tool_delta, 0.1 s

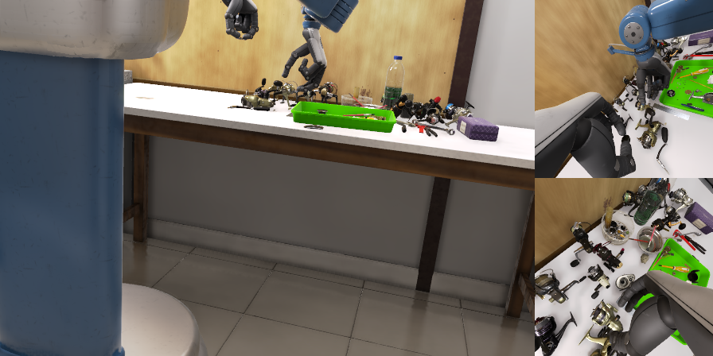R 112 180 1957, -59 80 10, 79 60 -14, 52, tips 22 30 177, 34 104 178, 9 103 178, -14 57 94, -30 55 85. L -90 52 1930, 0 99 -15, -70 -10 -71, 5, tips 25 -46 155, 26 -82 157, 9 -63 92, -15 -59 82, -31 -58 74. Camera 1040, 2 28 96, 100 -8 0

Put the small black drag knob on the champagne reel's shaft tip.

R500501525500500500500t500501500i500499500m500500500r500500500l500500500 L500500500500500500495t501495498i501505498m500500501r500499501l501500500
